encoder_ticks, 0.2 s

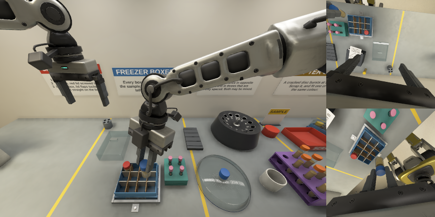R joints 121 3 -112 100 -40 61 106, 289 82 191, -29 16 -94, -50 -87 1, 26. L joints -28 130 42 102 125 -89 36, 401 287 312, 0 0 -100, 0 100 0, 110. Torso joints 408. Base. Camera 128 11 481, 83 10 -55, 12 -99 0
3421,2083,777,3187,1587,2745,3256,26,1732,3527,2527,3211,3474,1035,2454,110,408,0,0,2048

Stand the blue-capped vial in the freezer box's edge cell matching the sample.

3388,1987,751,3129,1578,2668,3335,22,1732,3527,2527,3211,3474,1035,2454,110,408,0,0,2048
